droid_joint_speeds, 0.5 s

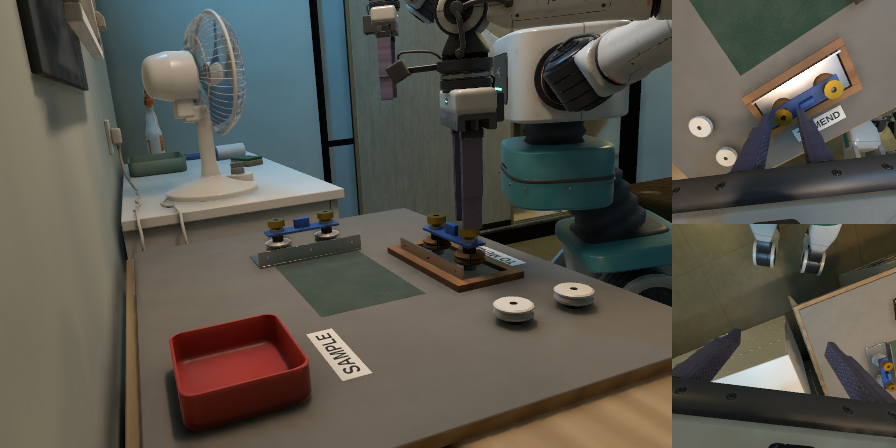R joints 131 10 -94 85 -50 97 -104, 372 8 253, 0 0 -100, 0 100 0, 128. L joints 56 117 -47 126 109 -90 -158, 246 464 94, 0 0 -100, 13 -99 0, 38. Torso joints 217. Base. Camera 295 1189 273, 17 -95 -24, -98 -16 -8

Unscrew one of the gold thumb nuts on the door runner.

[0.00, 0.00, 0.00, 0.00, 0.00, 0.00, 0.00, 0.00, 0.00, 0.00, -0.03, 0.01, -0.02, 0.03, 0.00, 1.00, 0.000, 0.000, 0.000, 0.000]
